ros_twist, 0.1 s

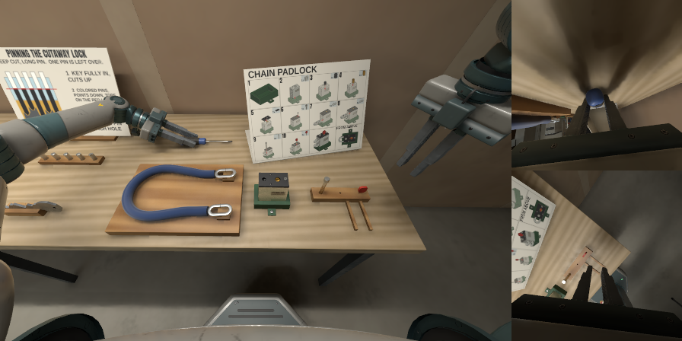R 409 -337 202, 0 0 -100, -87 -49 0, 22. L 699 242 19, 1 -85 -53, 100 1 0, 33. Base. Head 0 50. Camera 132 0 518, 64 0 -77, 0 -100 0

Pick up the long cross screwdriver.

right_twist: {linear: {x: 0.000, y: 0.000, z: 0.000}, angular: {x: 0.00, y: 0.00, z: 0.00}}
right_gripper: {position: 0.022}
left_twist: {linear: {x: 0.000, y: 0.000, z: 0.000}, angular: {x: 0.00, y: 0.00, z: 0.00}}
left_gripper: {position: 0.023}
cmd_vel: {linear: {x: 0.000, y: 0.000}, angular: {z: 0.00}}
head: {pan: 0.00, tilt: 0.00}
